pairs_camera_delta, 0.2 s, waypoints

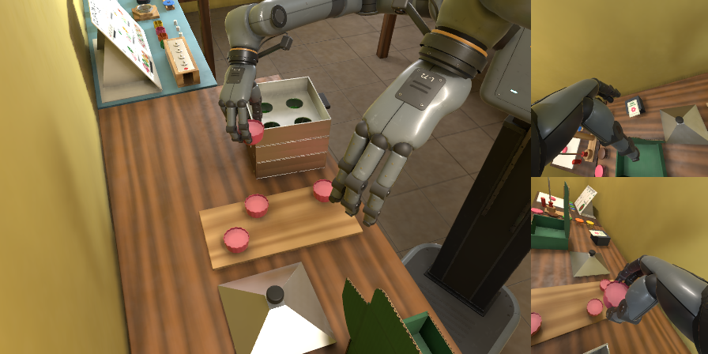R -32 -103 950, 19 81 55, -41 57 -71, 49, tips 17 13 124, 26 78 125, 6 77 124, -13 41 57. L 131 -6 516, 0 69 72, 72 -51 48, 96, tips 17 13 122, 29 -106 123, 6 -107 125, -18 -107 121. Base. Camera 840, 0 -69 -72

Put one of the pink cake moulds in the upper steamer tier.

R: position x=+63 y=-57 z=+43 rotation rx=+0.0 ry=+1.6 rz=+0.9 grip=-14 thumb thumb_x=+1 thumb_y=+14 thumb_z=-1 index index_x=+0 index_y=-6 index_z=-1 middle middle_x=+0 middle_y=-6 middle_z=-1 ring ring_x=+0 ring_y=+1 ring_z=+0 | L: position x=+0 y=-1 z=+0 rotation rx=-0.1 ry=-0.1 rz=+0.0 | base forward=-1 left=+0 turn_left=+0.0
